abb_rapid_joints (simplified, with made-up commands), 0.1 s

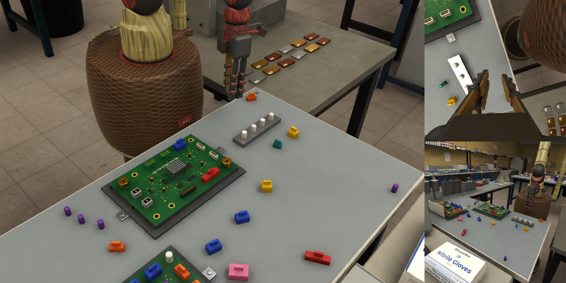R joints -11 -15 39 125 -2 31 121, 347 55 976, 0 -2 -100, -95 30 -1, 30. Torso joints 253. Base. Camera 994 -690 1610, -53 55 -65, 71 70 1
MoveAbsJ [-10.8,-14.6,38.8,125.1,-2.4,30.8,120.6], v10, fine, tool0;
g_MoveTo 30.2;
Set_torso [253.3];
Set_base [0.0,0.0,0.0];

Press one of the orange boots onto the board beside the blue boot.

MoveAbsJ [-21.1,-13.0,39.0,123.5,0.2,30.3,133.6], v500, fine, tool0;
Set_base [0.1,0.0,0.0];
